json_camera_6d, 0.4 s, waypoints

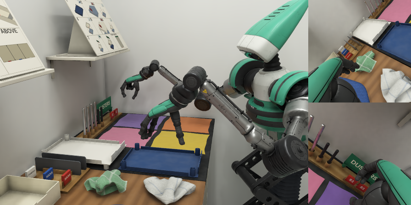R -138 -37 1710, -19 94 29, -96 -24 16, 36, tips 15 21 124, 23 72 125, 7 73 125, -10 40 66, -21 39 59. L 31 106 939, 2 97 26, 84 13 -52, 96, tips 15 12 123, 21 -106 124, 4 -106 125, -13 -107 122, -28 -104 102. Base. Camera 556, 0 -97 -25
{"right": {"position": [-0.138, -0.037, 1.710], "rotation": [-0.222, 0.249, -0.943, -0.957, -0.243, 0.161], "gripper": 0.036, "thumb": [0.015, 0.021, 0.124], "index": [0.023, 0.072, 0.125], "middle": [0.007, 0.073, 0.125], "ring": [-0.010, 0.040, 0.066], "little": [-0.021, 0.039, 0.059]}, "left": {"position": [0.031, 0.106, 0.939], "rotation": [0.540, -0.226, 0.811, 0.842, 0.127, -0.525], "gripper": 0.096, "thumb": [0.015, 0.012, 0.123], "index": [0.021, -0.106, 0.124], "middle": [0.004, -0.106, 0.125], "ring": [-0.013, -0.107, 0.122], "little": [-0.028, -0.104, 0.102]}, "base": [0.000, 0.000, 0.000]}

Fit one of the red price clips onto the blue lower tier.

{"right": {"position": [-0.211, -0.028, 1.750], "rotation": [-0.230, 0.250, -0.940, -0.953, -0.253, 0.166], "gripper": 0.022, "thumb": [0.015, 0.029, 0.123], "index": [0.023, 0.068, 0.124], "middle": [0.006, 0.069, 0.125], "ring": [-0.010, 0.040, 0.065], "little": [-0.021, 0.039, 0.058]}, "left": {"position": [0.031, 0.107, 0.939], "rotation": [0.540, -0.226, 0.811, 0.842, 0.126, -0.525], "gripper": 0.096, "thumb": [0.015, 0.012, 0.123], "index": [0.021, -0.106, 0.124], "middle": [0.004, -0.106, 0.125], "ring": [-0.013, -0.107, 0.122], "little": [-0.028, -0.104, 0.102]}, "base": [0.000, 0.000, 0.000]}
